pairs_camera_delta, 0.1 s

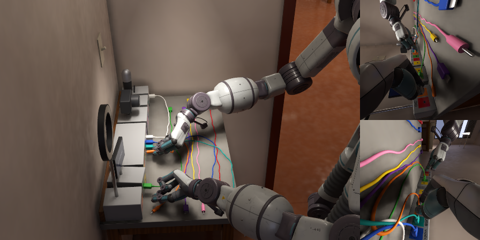R -92 119 1662, -82 51 26, 2 48 -87, 0, tips 22 45 153, 26 66 155, 9 54 86. L -81 258 1451, -84 45 29, 9 65 -75, 0, tips 20 -44 153, 27 -60 154, 9 -54 85. Base. Camera 1084, -4 -82 -57

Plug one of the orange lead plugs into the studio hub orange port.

R: position x=-5 y=+1 z=+1 rotation rx=+0.0 ry=+0.0 rz=+0.2 grip=+1 thumb thumb_x=+1 thumb_y=+14 thumb_z=-5 index index_x=+2 index_y=-15 index_z=-6 middle middle_x=+0 middle_y=+0 middle_z=-4 | L: position x=-1 y=+1 z=+1 rotation rx=+0.0 ry=+0.1 rz=-0.1 thumb thumb_x=+1 thumb_y=-3 thumb_z=-1 index index_x=-1 index_y=-3 index_z=+1 middle middle_x=+0 middle_y=-1 middle_z=-1 | base forward=+0 left=+0 turn_left=+0.0
